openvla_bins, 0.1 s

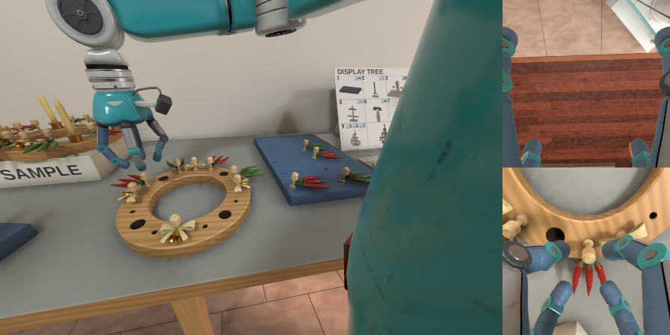R -221 -17 336, 1 88 48, -87 25 -44, 40, tips 0 -27 123, 26 0 123, 0 27 123, -27 0 123. L -390 20 -250, 0 88 48, 60 -38 70, 126, tips 0 73 123, 73 0 123, 0 -73 123, -73 0 123. Base. Head -53 29. Camera 237, 0 -88 -48

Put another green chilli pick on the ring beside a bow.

139 121 131 128 144 137 81 128 128 128 128 128 128 128 128 128 128 128 128 128 128 128 128 128 128 255 128 128 128 128 128 128 128 128 128 128 128 128 128 128 128 128 128
